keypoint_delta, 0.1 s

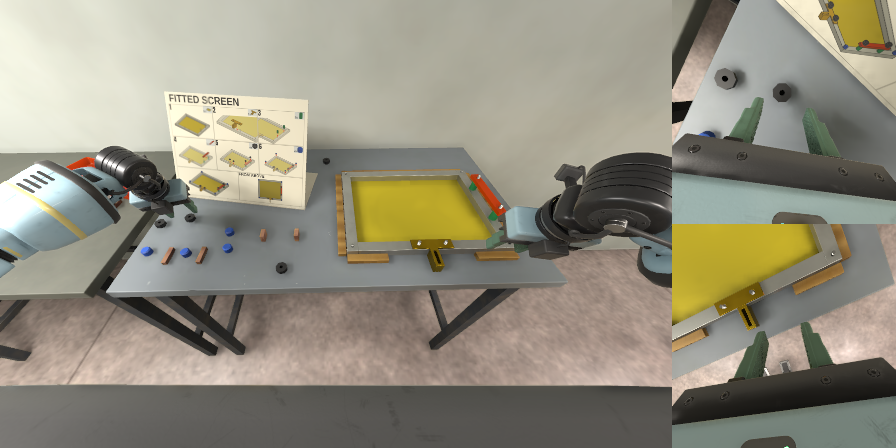R 337 358 267, 7 93 37, 98 -1 -17, 42. L -441 452 458, -12 93 36, 95 0 31, 51. Base. Head 0 48. Camera 517, 0 74 67, 100 0 0

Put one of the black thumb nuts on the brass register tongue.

R500500500 L500507507493500503496500494 B500500500 E500500
